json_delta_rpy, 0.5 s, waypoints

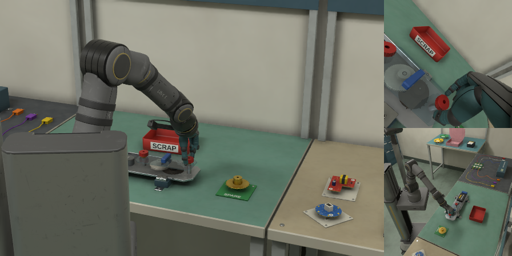R 425 -242 921, 0 0 -100, 90 -43 0, 21, tips 13 16 104, 13 63 105, 5 36 62. Base. Camera -1179 -163 1664, 92 -5 -38, -5 -100 0

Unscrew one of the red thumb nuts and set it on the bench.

{"arm": {"position": {"x": 0.2, "y": -0.1, "z": -1.3}, "rotation": {"roll": 0.0, "pitch": 0.0, "yaw": 8.0}, "grip": 0.12, "thumb": {"thumb_x": 0.1, "thumb_y": 8.0, "thumb_z": 0.0}, "index": {"index_x": 0.1, "index_y": -7.2, "index_z": 0.1}, "middle": {"middle_x": 0.0, "middle_y": -0.1, "middle_z": -0.3}}, "base": {"forward": -0.1, "left": -0.1, "turn_left": 0.0}}
